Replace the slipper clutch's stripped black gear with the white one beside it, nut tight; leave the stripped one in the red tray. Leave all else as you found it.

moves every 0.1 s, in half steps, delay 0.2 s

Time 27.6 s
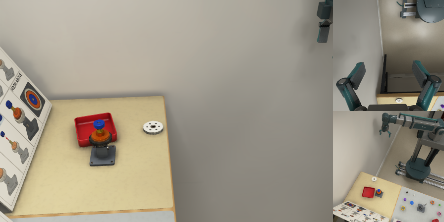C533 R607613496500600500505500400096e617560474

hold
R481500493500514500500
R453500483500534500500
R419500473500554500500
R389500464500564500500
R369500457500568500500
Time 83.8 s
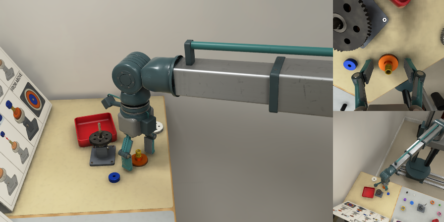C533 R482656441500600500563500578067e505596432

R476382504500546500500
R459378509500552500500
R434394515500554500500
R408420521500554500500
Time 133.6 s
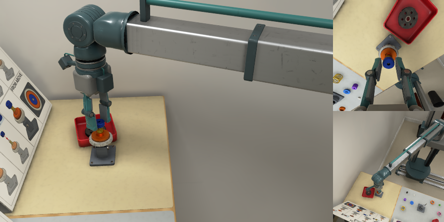C533 R460632446500600500561500579027e483575437

R500500500500508500500
R500500500500546500500
R500500500500592500500
R500500500500628500500
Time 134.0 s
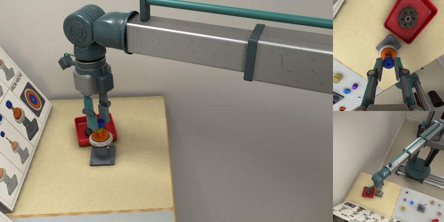C533 R460632446500600500562500579025e483575437

R500500500500646500500
R500500500500652500500
R500500500500656500500
R500500500500656500500
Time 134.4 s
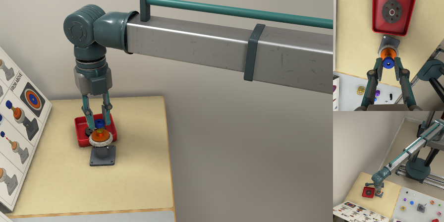C533 R460632446500600500594500534025e483575437

R500500500500656500500
R500500500500656500500
R500500500500656500500
R500500500500656500500
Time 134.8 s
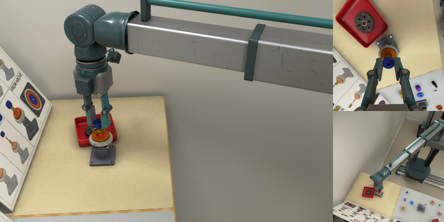C533 R460632446500600500588500453025e483575437

R500500500500656500500
R498500500500656500500
R498500500500656498500
R498500500500656498500
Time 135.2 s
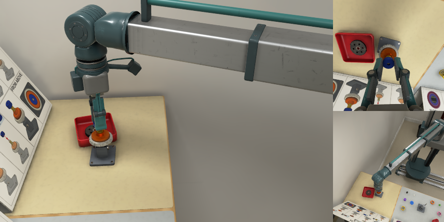C533 R460632446500600500525500403025e484575437

R498500500500656500500
R498500500500656500500
R500500500500656500500
R500500500500656500500
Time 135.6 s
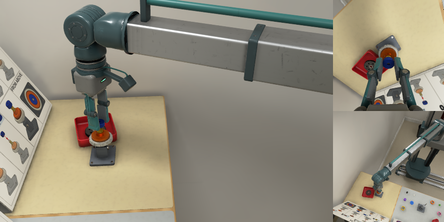C533 R460632446500600500445500417025e483575437

R500498500500656500500
R500498500500656500500
R500498502500656500500
R500498502500658500500
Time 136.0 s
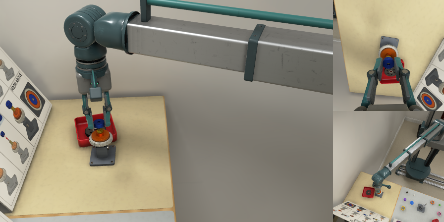C533 R460632446500600500401500485025e483575437

R500498502500658500500
R500498500500656500500
R500498500500648498500
R500498500500610498500
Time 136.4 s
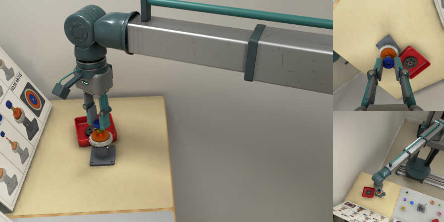C533 R460632446500600500423500564025e484575437

hold
hold
hold
hold
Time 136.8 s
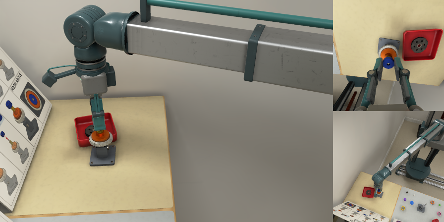C533 R460632446500600500478500598025e483575437

hold
R500498500500500500510
R500498500500500500507
hold
hold
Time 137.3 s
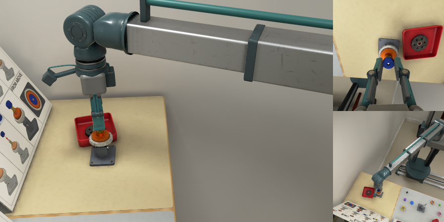C533 R460632446500600500482500598025e483575437

R500502500500494500500
R500502500500454500500
R500500500500408500500
R500500500500372500500
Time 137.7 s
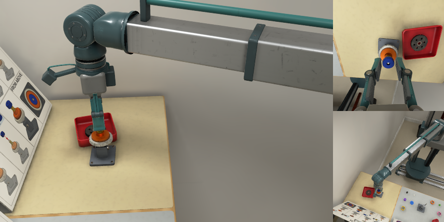C533 R460631446500600500481500598032e483575437

R500500500500354500500
R500500500500348500500
R500500500500344500500
R500500500500344500500
